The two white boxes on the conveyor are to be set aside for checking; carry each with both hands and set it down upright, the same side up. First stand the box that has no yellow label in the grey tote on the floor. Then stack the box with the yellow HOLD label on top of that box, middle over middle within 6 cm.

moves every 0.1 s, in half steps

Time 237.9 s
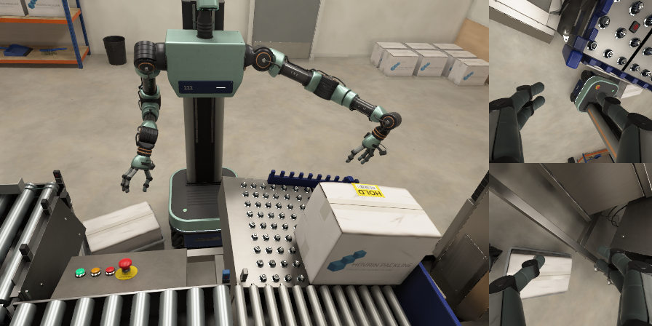C538 R400750512481583447437448441079t500452646i512548647m488548647e396704622 L641725549464593504417470454079t500549645i512453647m488453647e601661597

R539478475496516465500 L502452448482510497500
R541476475497516463500 L502450446482510497500
R541474475497514463500 L500450446483510495500
R542472473499514464500 L499450441481510494500
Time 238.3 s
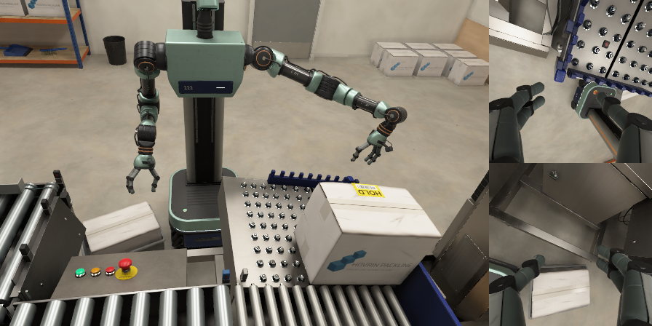C538 R410745506497584446420466451079t500452646i512548647m488548647e396707616 L642715537467594494413467465079t500549645i512453647m488453647e601660593

R544472474501514465500 L499450441479512493500
R546472474503512463500 L498450441479512493500
R548470475503512463500 L498450439477510493500
R547468477505510464500 L497448436477508493500
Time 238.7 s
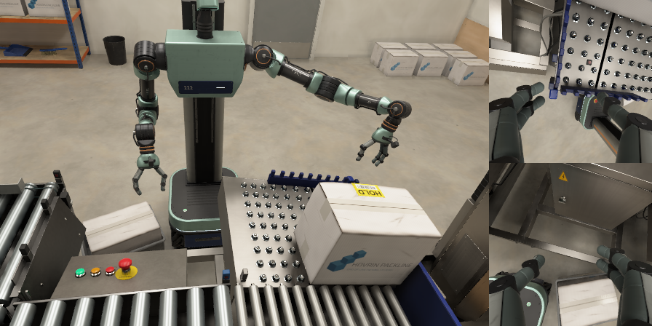C538 R420739501514584447410490459079t500452646i512548647m488548647e396709608 L642705524470594482409467477079t500549645i512453647m488453647e601659588

R549466476506510462500 L497446434478508491500
R547468477507510463500 L495446436478510491500
R547468477509508465500 L493448435478510491500
R549464478511506464500 L493448435478508491500
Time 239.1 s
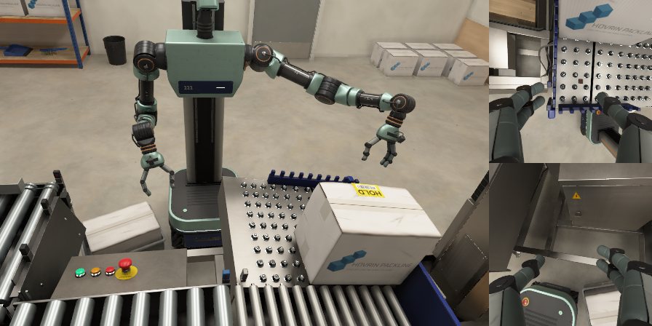C538 R431732496533581451408516465079t500452646i512548647m488548647e396712599 L641694509475592469405470489079t500549645i512453647m488453647e600657581

R546462479511506464500 L493448435478506489500
R546460479513506464500 L492446432478506489500
R548462479515506465500 L491448434478506489500
R546462479517504466500 L491450434480504490500
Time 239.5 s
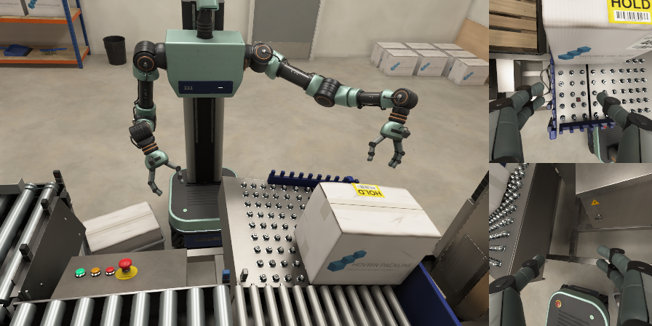C538 R442724491551575457414543473079t500452646i512548647m488548647e397713588 L640683494480588456403476497079t500549645i512453647m488453647e598656574

R546460481519504466500 L489450434480504490500
R543458482519502466500 L485452435480504490500
R542460486520502469500 L486458437482504490500
R540458485522502469500 L486460439482502490500
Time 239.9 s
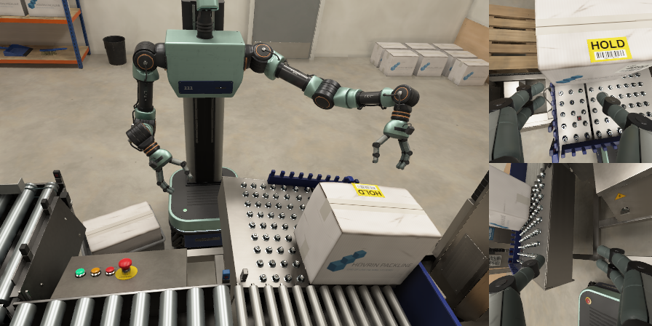C538 R452716487567566466427566483079t500452646i512548647m488548647e398713577 L638674480484582445401483503079t500549645i512453647m488453647e595654565

R540458485524500470500 L484462438484500491500
R540460487523500472500 L482468438485500493500
R538458487525500472500 L480470437485500493500
R535458488525498472500 L479478441487500494500
